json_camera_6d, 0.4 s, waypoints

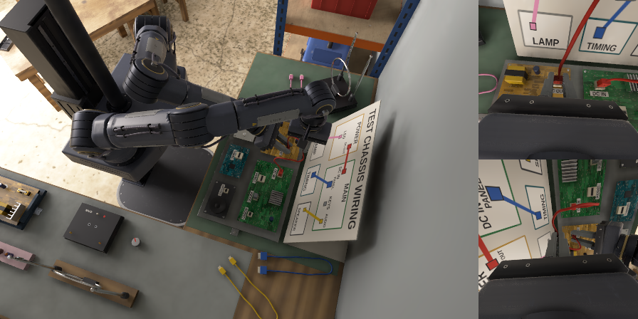R 197 -36 980, 1 50 86, -95 -27 17, 2. L 166 -41 1114, 74 49 46, -32 86 -41, 17. Base. Camera 1029, -3 -44 -90
{"right": {"position": [0.197, -0.036, 0.980], "rotation": [-0.320, 0.820, -0.475, -0.947, -0.271, 0.172], "gripper": 0.002}, "left": {"position": [0.166, -0.041, 1.114], "rotation": [0.591, -0.158, -0.791, -0.319, 0.855, -0.409], "gripper": 0.017}, "base": [0.000, 0.000, 0.000]}

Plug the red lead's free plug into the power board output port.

{"right": {"position": [0.197, -0.036, 0.981], "rotation": [-0.320, 0.820, -0.475, -0.947, -0.271, 0.171], "gripper": 0.000}, "left": {"position": [0.167, -0.033, 1.131], "rotation": [0.600, -0.151, -0.786, -0.320, 0.855, -0.409], "gripper": 0.000}, "base": [0.000, 0.000, 0.000]}
